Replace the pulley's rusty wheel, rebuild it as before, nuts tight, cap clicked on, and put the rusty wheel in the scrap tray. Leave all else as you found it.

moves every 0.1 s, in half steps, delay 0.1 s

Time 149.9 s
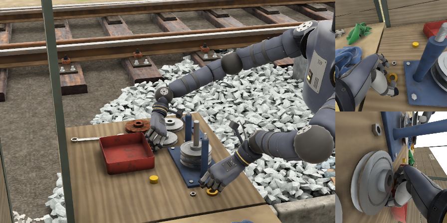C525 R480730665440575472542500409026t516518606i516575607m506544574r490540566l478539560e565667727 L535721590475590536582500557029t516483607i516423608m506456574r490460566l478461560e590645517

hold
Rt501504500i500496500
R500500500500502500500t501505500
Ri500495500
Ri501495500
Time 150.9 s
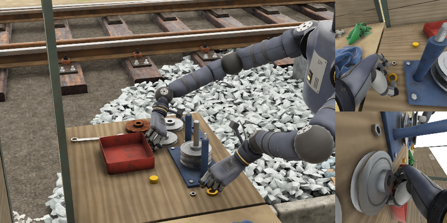C525 R480730665440575473542500409018t516523606i517569607m506544574r490540566l478539559e565667727 L535721590475590536582500557029t516483607i516423608m506456574r490460566l478461560e590645517

Rt501510497i502489495m500500497r500500497l501501497
R501494503t501511497i502488495m500500497r500500497l501500498
R501486503500498500500t501512496m500500497l500500498
R499474502t501510496i502489496m500500497r500500497l500500498e496480511
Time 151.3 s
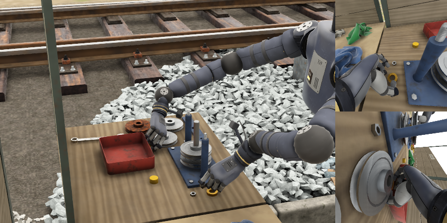C525 R480730665440575473542500409017t516524606i518568607m506544570r490540562l479540556e565667728 L535721590475590536582500557029t516483607i516423608m506456574r490460566l478461560e590645517

R500466500t501509496i501490496m500500497l500500498
R500462500t500504498i500494498m500500497r500501497l500501498
R503464499t500502498i500496498m500500497r500501497l500501498
R500474500m500500497l500501498
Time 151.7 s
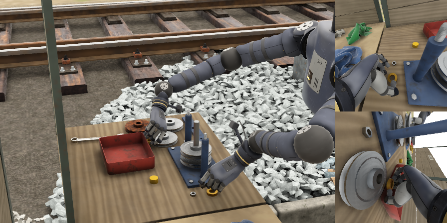C525 R480722665440575472542500409017t517524607i517568607m506544566r490540558l479540553e564662731 L535721590475590536582500557029t516483607i516423608m506456574r490460566l478461560e590645517

R500488500m500501498r500501498
Ri501495499m500501498l500501499
R500498500t500505498i501492498r499502499
hold
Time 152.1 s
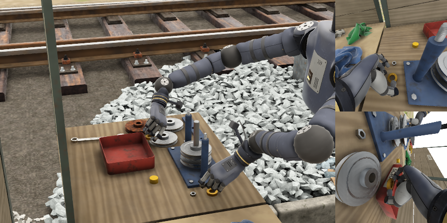C525 R480720665441575472542500409017t517524606i517568607m506545563r490542556l478541551e564661732 L535721590475590536582500557029t516483607i516423608m506456574r490460566l478461560e590645517

hold
R514500512502500501500
R528500526
R532500534502500501500
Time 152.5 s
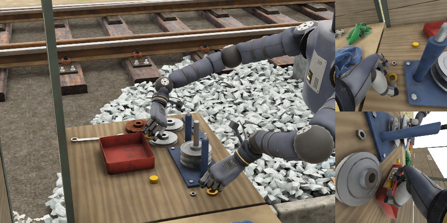C525 R481720666440575473542500409017t517524606i517568607m506545563r490543556l478542551e565661733 L535721590475590536582500557029t516483607i516423608m506456574r490460566l478461560e590645517

R532500534502500501500
R532500532504500500500
R530500532e523486535
R526504528502500501500
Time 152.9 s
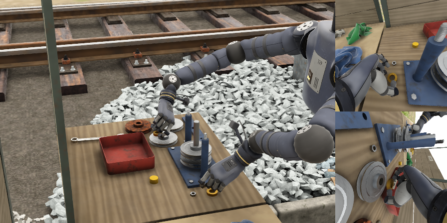C525 R488720674440576474542503409017t517524606i517568607m506545563r490543556l478542551e571660742 L535721590475590536582500557029t516483607i516423608m506456574r490460566l478461560e590645517

R520508521502500501500
R513512512
R505514504
R500510500
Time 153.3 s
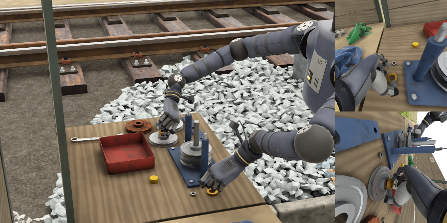C525 R492722679440576475542504409017t517524606i517568607m506545563r490543556l478542551e574659747 L535721590475590536582500557029t516483607i516423608m506456574r490460566l478461560e590645517

hold
R500500500
hold
hold
hold
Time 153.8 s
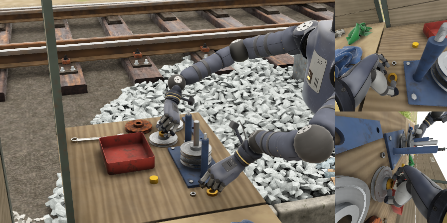C525 R492723679440576475542504409017t517524606i517568607m506545563r490543556l478542551e574660747 L535721590475590536582500557029t516483607i516423608m506456574r490460566l478461560e590645517

Re508520497
Rt499506497i501492498e513534494
Re515538491
Re515536491
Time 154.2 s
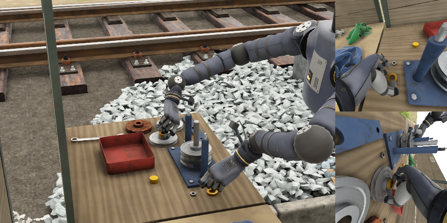C525 R492723678440576475542504409017t517524606i517568607m506545563r490543556l478542551e576663746 L535721590475590536582500557029t516483607i516423608m506456574r490460566l478461560e590645517

Re513536488
Re513538484
Re514538482
Re513538479
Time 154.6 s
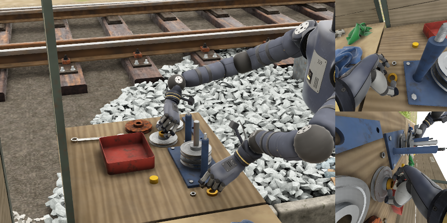C525 R492723678440576475542504409017t517525606i517568608m506545563r490543556l478542551e579674742 L535721590475590536582500557029t516483607i516423608m506456574r490460566l478461560e590645517

Rt500503499i501496499e510528485
R500500500t501500500i500499500
Rt500498500i500501500
Rt499497500i499503500
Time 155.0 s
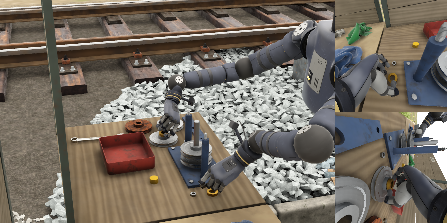C525 R492723679440576475542504409018t517524607i517569608m506545563r490543556l478542551e581677740 L535721590475590536582500557029t516483607i516423608m506456574r490460566l478461560e590645517

Rt499496500i500504500
R500498500t498493500i499508500m500499503r500499502l500499501
R500484500500502500500t499495500i499508500m500499507r501497503l501497503
R500464500498504499500t500497500m500498507r500498506l500499504
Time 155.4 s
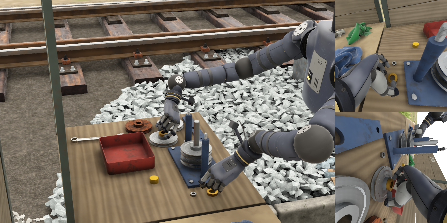C525 R492723679440576475542504409027t516518607i516575608m506544564r490542557l478541552e581677740 L535721590475590536582500557029t516483607i516423608m506456574r490460566l478461560e590645517

R500458500493512495500i500501500m500500506r500499504l501499503
R500468500489522491500m500500505l500501504
R501484498482532486500r500500502l501499504
R501494498476544480500r500500502l501499504
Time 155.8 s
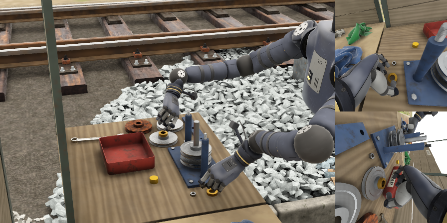C525 R492715679441577478530496405029t516516607i516578608m506543572r490540562l478540556e582676743 L535721590475590536582500557029t516483607i516423608m506456574r490460566l478461560e590645517

R500498500471554475500m500500501r500500502
R500498500468564472500r500500502
R501498498464568471500r500500502
R501498498463568470500r500500502e533522505
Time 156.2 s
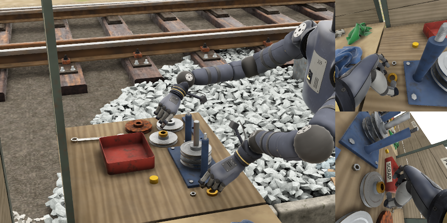C525 R492715679450585485478470407029t516516607i516578608m506543574r490540565l479539559e589678747 L535721590475590536582500557029t516483607i516423608m506456574r490460566l478461560e590645517

R501498496463568470500e539552479
R501498498464568471500e539564462
R499500502465568469500
R499500502465570469500
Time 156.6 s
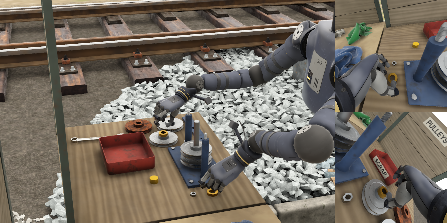C525 R493715678463591482430460441029t516516607i516578608m506543574r490540566l479539560e596690740 L535721590475590536582500557029t516483607i516423608m506456574r490460566l478461560e590645517

R499500502465572469500
R500500504465572469500
R500500504463572468500
R501500503463570468500
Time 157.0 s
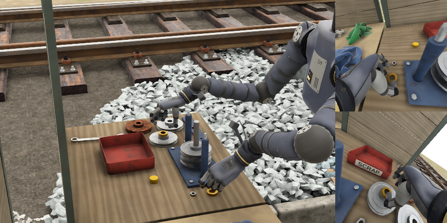C525 R493715679472593476406469489029t516516607i516578608m506543574r490540566l479539560e600699728 L535721590475590536582500557029t516483607i516423608m506456574r490460566l478461560e590645517

R502502501465568469500
R502502501467566469500e483512429
R503502499475552477500e480500459
R501500498486530486500e486496488
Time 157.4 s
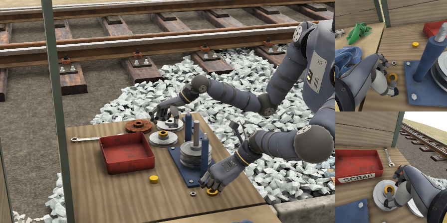C525 R494715679477590463411496545029t516516607i516578608m506543574r490540566l479539560e598705708 L535721590475590536582500557029t516483607i516423608m506456574r490460566l478461560e590645517

R500500500494512493500
hold
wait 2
R501500498
hold
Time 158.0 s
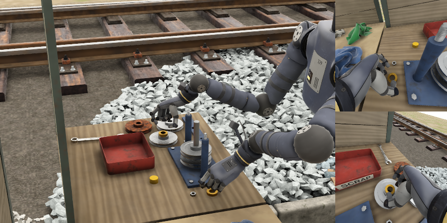C525 R494715679478590462413500550029t516516607i516578608m506543574r490540566l479539560e597705708 L535721590475590536582500557029t516483607i516423608m506456574r490460566l478461560e590645517

R501500498
hold
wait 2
R500520500
R500538500
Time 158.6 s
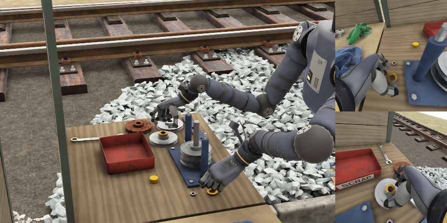C525 R494715678478590462413500550029t516516607i516578608m506543574r490540566l479539560e597705708 L535721590475590536582500557029t516483607i516423608m506456574r490460566l478461560e590645517

R500542500
R500534500
R500522500
R500512500
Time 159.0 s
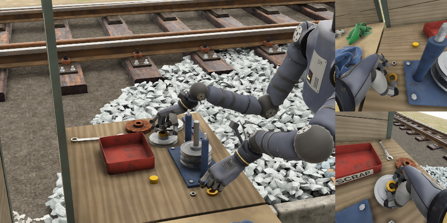C525 R494723678478590462413500550029t516516607i516578608m506543574r490540566l479539560e600706707 L535721590475590536582500557029t516483607i516423608m506456574r490460566l478461560e590645517

hold
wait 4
R501498503
hold
R499500502
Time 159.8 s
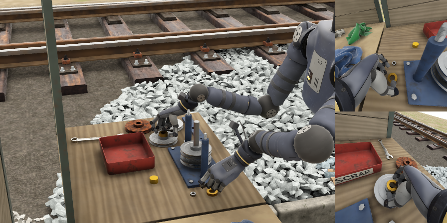C525 R494724679478590462413500550029t516516607i516578608m506543574r490540566l479539560e600706707 L535721590475590536582500557029t516483607i516423608m506456574r490460566l478461560e590645517

hold
hold
Rt500504500i500496500
Rt501505500i501495500
R500500500500502500500i501495500
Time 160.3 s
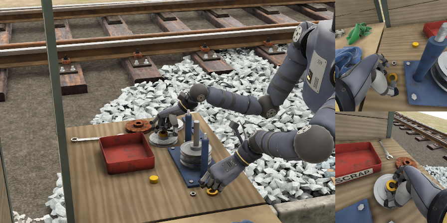C525 R494724679478590462413500550028t516517607i516577608m506543574r490540566l479539560e600706707 L535721590475590536582500557029t516483607i516423608m506456574r490460566l478461560e590645517

Ri501495500
Rt500499500i500495500
Rt500498499i500495500
R500500500t500500499i500499499
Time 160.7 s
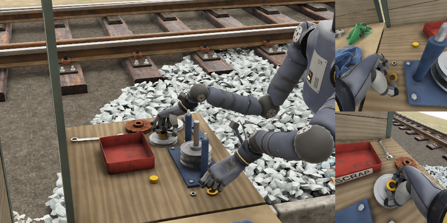C525 R494724679478590462414500551022t516520607i517570608m506543574r490540566l479539560e600706707 L535721590475590536582500557029t516483607i516423608m506456574r490460566l478461560e590645517

Rt500506498i501494497m500500499r500500499l500501499
Rt501513497i502489495m500500497r500500497l500500497
R502498501t501516495i503485493l501500497
R500490500m500500497r500500497l501500497
